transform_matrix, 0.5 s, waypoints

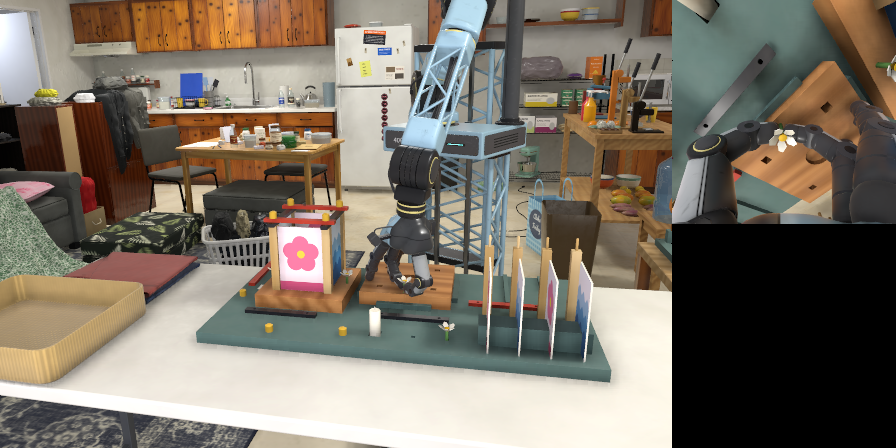R 689 325 62, -4 -12 -99, -34 -93 13, 2, tips 0 -17 158, 30 95 177, 0 9 160, -30 94 176. Base. Camera 1642 988 542, -71 -64 -27, -66 75 -3
matrix: 0.939 -0.342 -0.044 0.689 -0.345 -0.931 -0.118 0.325 -0.001 0.126 -0.992 0.062; gripper: 0.002; thumb: 0.000 -0.017 0.158; index: 0.030 0.095 0.177; middle: 0.000 0.009 0.160; ring: -0.030 0.094 0.176
base: 0.000 0.000 0.000

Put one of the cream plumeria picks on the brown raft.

matrix: 0.938 -0.342 -0.044 0.689 -0.345 -0.931 -0.117 0.325 -0.001 0.125 -0.992 0.061; gripper: 0.026; thumb: 0.000 -0.028 0.159; index: 0.030 0.117 0.163; middle: 0.000 0.023 0.160; ring: -0.030 0.114 0.165
